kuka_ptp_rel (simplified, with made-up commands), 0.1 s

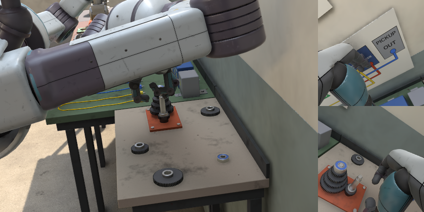R joints 137 4 -97 130 -119 101 -53, 481 196 95, 5 5 -100, 100 -3 5, 20, tips 24 29 133, 25 86 135, 8 54 92. L joints 83 77 -6 110 79 -98 21, 626 532 335, 0 0 -100, -100 0 0, 119, tips 21 13 152, 30 -130 154, 6 -130 154. Torso joints 282. Camera 343 -939 563, 12 91 -39, 98 -16 -9

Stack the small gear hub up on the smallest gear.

R: PTP_REL {A1 1.55, A2 -0.28, A3 -2.01, A4 2.24, A5 1.99, A6 0.25, A7 5.94}
R: GRIP(20.1)
L: PTP_REL {A1 0.17, A2 -0.16, A3 -0.21, A4 -0.06, A5 -0.15, A6 -0.07, A7 -0.01}
